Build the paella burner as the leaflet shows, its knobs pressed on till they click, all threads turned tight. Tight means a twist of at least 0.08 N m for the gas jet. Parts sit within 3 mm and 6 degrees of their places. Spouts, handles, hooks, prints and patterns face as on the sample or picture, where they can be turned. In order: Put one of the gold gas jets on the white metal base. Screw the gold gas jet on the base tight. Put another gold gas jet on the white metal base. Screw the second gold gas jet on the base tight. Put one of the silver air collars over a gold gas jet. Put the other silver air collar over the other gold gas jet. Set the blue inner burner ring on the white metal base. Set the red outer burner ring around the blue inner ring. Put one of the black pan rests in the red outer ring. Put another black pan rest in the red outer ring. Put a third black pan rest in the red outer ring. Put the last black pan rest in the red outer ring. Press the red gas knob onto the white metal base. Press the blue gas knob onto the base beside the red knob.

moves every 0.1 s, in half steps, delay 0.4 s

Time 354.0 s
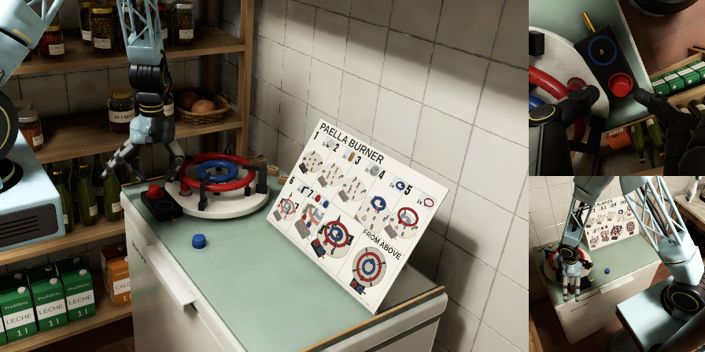C528 R438668561501600501400501495047t500463676i530624657m500534678r470624657e429492514

R572500402e549490442
R572504404498498500500e546496443
R566514411e548504454
R559528422e548516470
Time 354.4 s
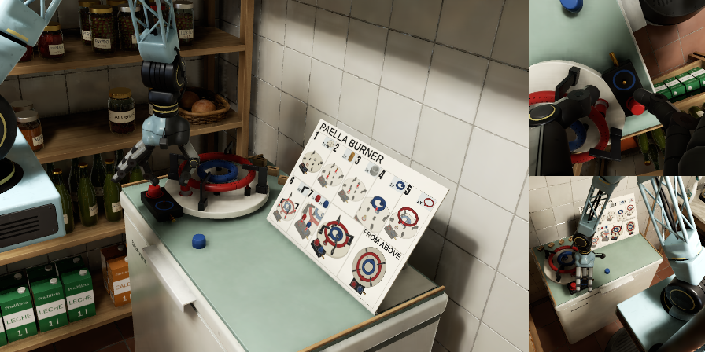C528 R451664544500600501400500495047t500463676i530625657m500534678r470624657e436488502

R547544439e546528494
R533554454e542536512
R520546474e532532522
R512534484e520524521
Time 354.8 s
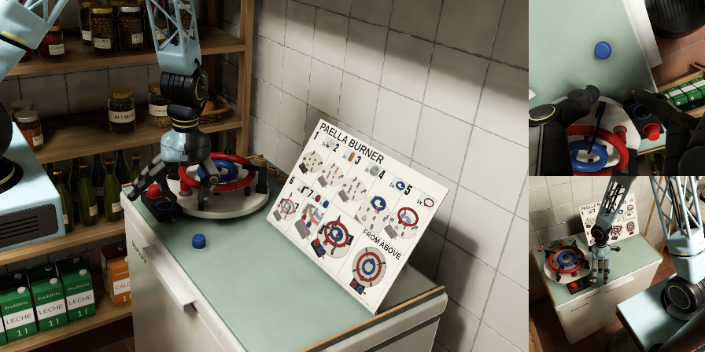C528 R464666527500600500400500494047t500463676i530625657m500534678r470624657e446488492

R504518493e507512516
R500506498e500504508
R500500500500500500500e497500503
hold
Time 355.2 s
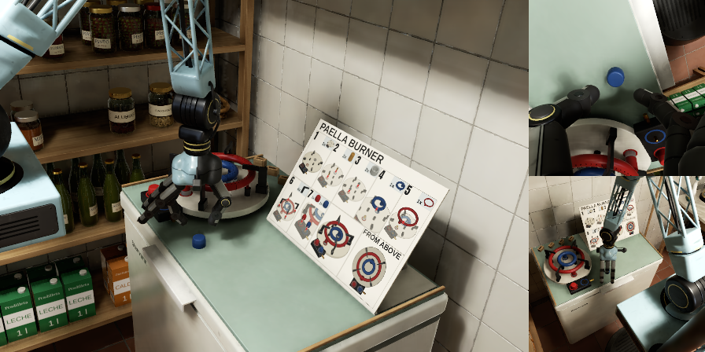C528 R469676520500600500400500494047t500463676i530625657m500534678r470624657e454494494

R500500500
hold
hold
R500504500
